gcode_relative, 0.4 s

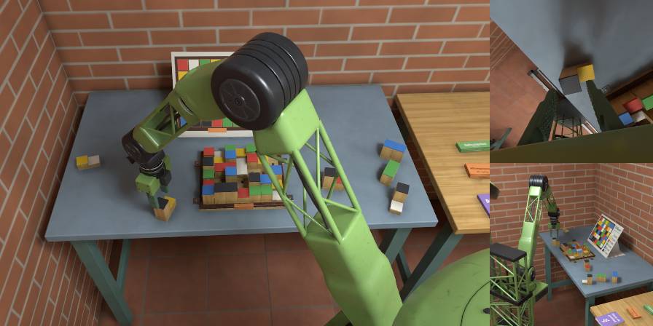R 722 209 90, 0 0 -100, 53 -85 0, 50. Base. Camera -2 470 1074, 52 -41 -75, -62 -79 1

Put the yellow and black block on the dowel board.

G91 G1 X-0.2 Y0.3 Z-1.3
